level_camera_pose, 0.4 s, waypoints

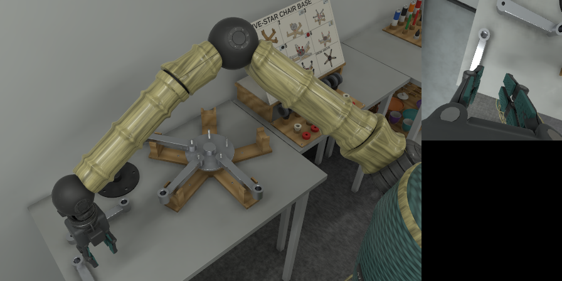R -321 891 506, 0 100 0, 74 0 67, 44. Camera 1033, -3 71 70, 100 4 0
R420723377500600500574500567044

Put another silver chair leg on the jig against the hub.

R414734361499600499579501561044
